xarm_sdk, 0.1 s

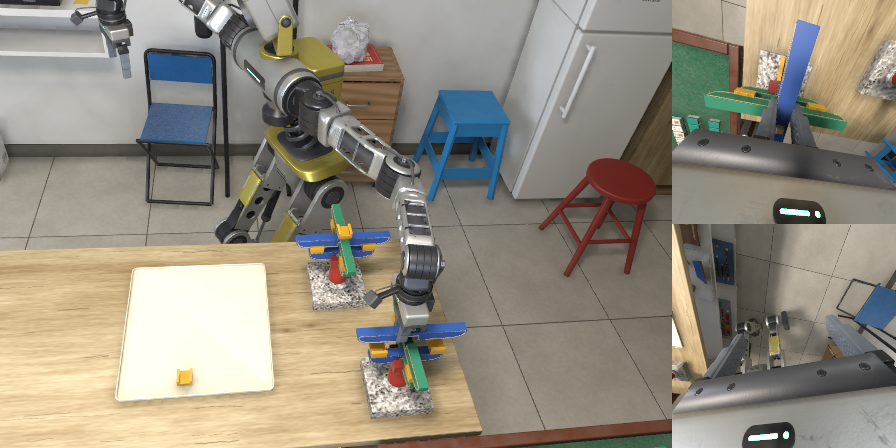R 387 -259 343, 0 0 -100, 0 -100 0, 110. L 166 767 224, -1 0 -100, -41 -91 1, 19. Base. Camera 751 1262 1204, -44 -58 -69, -84 53 10
right.set_servo_cartesian([387.0, -258.7, 343.0, 180.0, 0.0, 0.0])
right.set_gripper_position(850)
left.set_servo_cartesian([166.0, 766.6, 223.8, 179.7, 0.2, -24.1])
left.set_gripper_position(147)
base.move(0.0, 0.0, 0.0)

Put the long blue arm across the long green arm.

right.set_servo_cartesian([387.0, -258.8, 343.0, 180.0, 0.0, 0.0])
left.set_servo_cartesian([166.0, 766.6, 222.8, 179.7, 0.2, -24.1])
left.set_gripper_position(0)
